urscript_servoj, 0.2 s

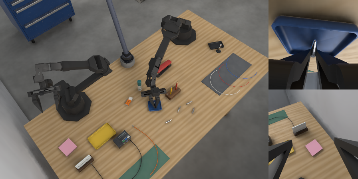R joints -111 -60 131 50 98 105, 178 -591 292, 68 -34 -65, -42 -91 3, 66. L joints 66 48 65 -39 39 61, 397 -91 21, 58 -33 -74, 50 87 0, 7. Camera 871 -546 1265, -44 30 -85, 62 78 -5
servoj([-1.9384, -1.0396, 2.2939, 0.8674, 1.7091, 1.8275]) # right
rq_move(0) # right
servoj([1.1533, 0.8312, 1.1267, -0.6807, 0.6761, 1.0579]) # left
rq_move(226) # left

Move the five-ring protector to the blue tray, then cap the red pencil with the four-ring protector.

servoj([1.1524, 0.8331, 1.1269, -0.6824, 0.6747, 1.0579]) # left
rq_move(242) # left
